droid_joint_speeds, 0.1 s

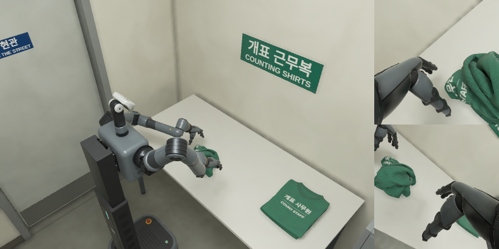R joints -3 144 -38 144 -10 -15 138, 402 -309 238, 0 0 -100, 100 0 0, 96, tips 17 -13 122, 29 106 123, 6 107 125, -18 107 121. L joints 45 34 -64 100 20 -76 73, 596 26 138, 0 0 -100, -100 -1 0, 96, tips 17 13 122, 29 -106 123, 6 -107 125, -18 -107 121. Torso joints 741. Base. Camera -460 -1176 1668, 48 59 -65, 75 -66 -4

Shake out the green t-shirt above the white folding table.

[-0.01, 0.00, 0.00, 0.00, 0.00, 0.00, 0.00, 0.00, 0.000, 0.000, 0.000, 0.000, 0.000, 0.000, 0.000, 0.000, 0.000, 0.000, 0.000, 0.000, 0.00, -0.01, -0.02, -0.02, 0.00, 0.03, -0.03, 0.00, 0.000, 0.000, 0.000, 0.000, 0.000, 0.000, 0.000, 0.000, 0.000, 0.000, 0.000, 0.000, 0.001, 0.000, 0.000, 0.00]
